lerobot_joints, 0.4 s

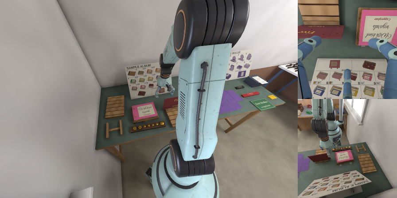R joints 39 15 115 5 46 -73, 327 -265 205, -1 0 -100, 86 51 -1, 99, tips 0 -64 147, 47 27 147, -46 27 146. Torso joints 302. Base. Head -43 50. Camera 27 157 731, 47 -45 -76, -69 -73 0
{"j1.pos": 38.7, "j2.pos": 14.8, "j3.pos": 114.8, "j4.pos": 4.6, "j5.pos": 46.0, "j6.pos": -72.6, "grip.pos": 70, "thumb_x.pos": 0.0, "thumb_y.pos": -64.2, "thumb_z.pos": 146.7, "index_x.pos": 47.3, "index_y.pos": 27.4, "index_z.pos": 146.6, "middle_x.pos": -46.4, "middle_y.pos": 27.1, "middle_z.pos": 146.4, "t1.pos": 302.0, "forward.pos": 0.0, "left.pos": 0.0, "turn_left.pos": 0.0, "pan.pos": -43.4, "tilt.pos": 49.6}

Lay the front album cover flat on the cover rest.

{"j1.pos": 45.5, "j2.pos": 14.6, "j3.pos": 113.7, "j4.pos": 0.8, "j5.pos": 47.5, "j6.pos": -42.0, "grip.pos": 47, "thumb_x.pos": 0.0, "thumb_y.pos": -49.1, "thumb_z.pos": 146.8, "index_x.pos": 31.6, "index_y.pos": 18.0, "index_z.pos": 146.6, "middle_x.pos": -30.2, "middle_y.pos": 17.6, "middle_z.pos": 146.5, "t1.pos": 302.0, "forward.pos": 0.0, "left.pos": 0.0, "turn_left.pos": 0.0, "pan.pos": -43.3, "tilt.pos": 49.5}
